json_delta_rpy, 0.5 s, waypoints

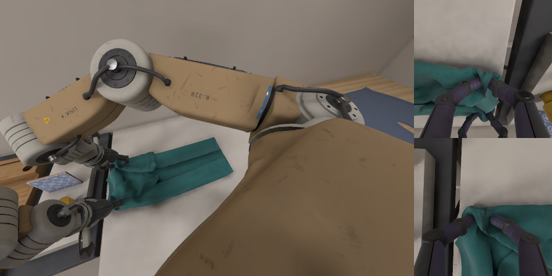R 508 -81 27, 30 -19 -94, -56 -83 -1, 23, tips 0 -20 146, 0 20 147. L 385 13 28, 34 -23 -91, 56 83 0, 0, tips 0 9 146, 0 -8 146. Base. Head -54 49. Camera 74 -63 498, 38 -53 -76, -81 -58 0

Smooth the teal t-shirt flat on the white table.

{"right": {"position": {"x": -0.5, "y": -0.9, "z": 7.0}, "rotation": {"roll": 0.0, "pitch": 0.4, "yaw": 0.0}, "grip": 0.07, "thumb": {"thumb_x": 0.0, "thumb_y": 5.5, "thumb_z": -1.5}, "index": {"index_x": 0.0, "index_y": -8.1, "index_z": -1.6}}, "left": {"thumb": {"thumb_x": 0.0, "thumb_y": -11.2, "thumb_z": -5.6}, "index": {"index_x": 0.0, "index_y": 16.4, "index_z": -8.1}}, "base": {"forward": 0.1, "left": 0.1, "turn_left": 0.0}}
